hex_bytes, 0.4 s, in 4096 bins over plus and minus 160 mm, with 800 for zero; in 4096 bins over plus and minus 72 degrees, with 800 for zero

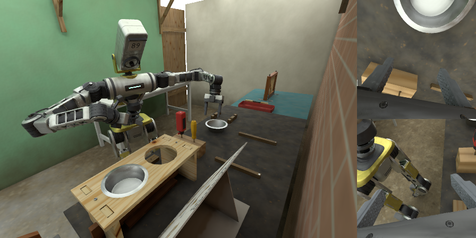R -257 344 762, 29 57 77, 94 -1 -35, 110. L 191 405 968, -15 96 -26, 87 0 -50, 74. Base. Camera 561, -2 40 91, 100 4 0

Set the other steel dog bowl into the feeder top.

800800800800800800000C0A8168A48368288C654A800800800
